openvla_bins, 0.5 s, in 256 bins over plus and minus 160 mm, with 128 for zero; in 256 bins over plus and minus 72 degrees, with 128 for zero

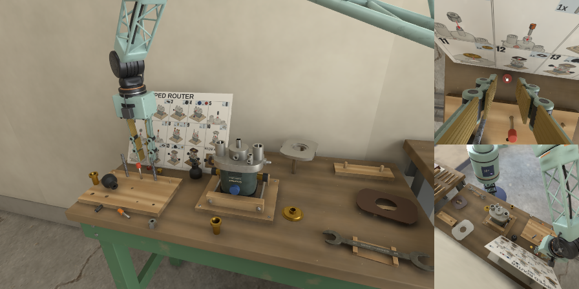R -272 39 952, 5 89 45, 95 9 -29, 37. Base. Camera 1276, -6 -89 -45

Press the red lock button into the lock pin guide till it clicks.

129 157 135 128 128 128 16 128 128 128
